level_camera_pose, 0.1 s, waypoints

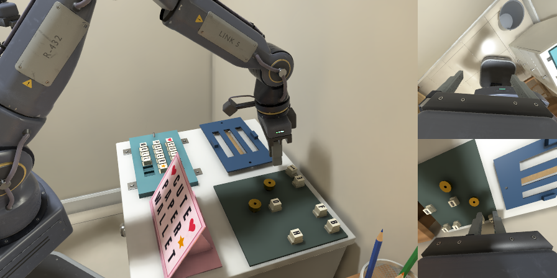R 151 430 537, 17 99 1, -8 1 100, 23. L -532 268 792, 0 100 0, 89 0 -46, 110. Base. Camera 1226, 0 58 82, 100 1 0
R538607384517599501492501600023 L367567448500600500589500454110 B500500500

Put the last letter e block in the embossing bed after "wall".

R552613379516599505469500595023
